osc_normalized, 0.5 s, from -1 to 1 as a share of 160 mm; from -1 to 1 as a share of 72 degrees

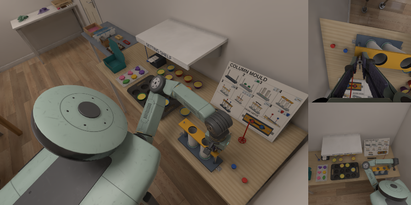R 439 -295 1009, 14 -3 -99, 19 98 0, 12. Base. Camera 51 -365 1764, 49 48 -73, 54 -82 -18

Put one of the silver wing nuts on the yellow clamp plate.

[-0.003, 0.000, -0.039, 0.000, 0.000, 0.000, 0.99, 0.000, 0.000, 0.000]
